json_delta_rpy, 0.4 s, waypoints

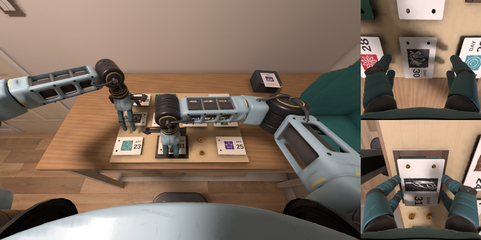R 335 34 45, 0 0 -100, 100 1 0, 73, tips 19 -44 131, 19 45 131, -19 44 131, -19 -44 131. L 463 216 65, 0 -1 -100, -100 0 0, 112, tips 19 65 131, 19 -65 131, -19 -65 131, -19 65 131. Base. Head 0 56. Camera 125 2 535, 56 0 -83, 0 -100 0

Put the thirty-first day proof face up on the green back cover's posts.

{"right": {"position": {"x": 0.1, "y": -0.1, "z": -5.0}, "rotation": {"roll": 0.1, "pitch": 0.0, "yaw": 0.0}, "grip": 0.52, "thumb": {"thumb_x": 0.0, "thumb_y": 7.8, "thumb_z": 0.1}, "index": {"index_x": 0.0, "index_y": -12.6, "index_z": 0.0}, "middle": {"middle_x": 0.0, "middle_y": -12.3, "middle_z": -0.1}, "ring": {"ring_x": 0.0, "ring_y": 12.3, "ring_z": -0.1}}, "left": {"position": {"x": 0.1, "y": -0.6, "z": -0.4}, "rotation": {"roll": 0.2, "pitch": -0.1, "yaw": 0.2}, "thumb": {"thumb_x": 0.0, "thumb_y": 0.0, "thumb_z": 0.5}, "index": {"index_x": 0.0, "index_y": -1.1, "index_z": -0.1}, "middle": {"middle_x": 0.0, "middle_y": -1.1, "middle_z": -0.1}, "ring": {"ring_x": 0.0, "ring_y": 1.1, "ring_z": -0.1}}, "base": {"forward": -0.3, "left": 0.3, "turn_left": 0.0}}
